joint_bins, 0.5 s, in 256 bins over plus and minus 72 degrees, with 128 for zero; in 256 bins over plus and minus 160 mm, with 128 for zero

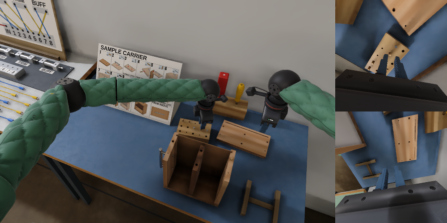R joints 86 49 -92 102 86 -86 144, 793 -249 231, 0 -1 -100, 100 -1 0, 18. L joints 73 21 -87 82 74 -85 2, 840 -22 77, -1 0 -100, -87 -50 1, 19. Torso joints 756. Base. Camera 180 -124 931, 60 24 -76, 38 -93 0

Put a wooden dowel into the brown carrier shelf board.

128 128 128 128 128 128 128 42 127 128 128 127 127 129 127 44 128 128 128 128
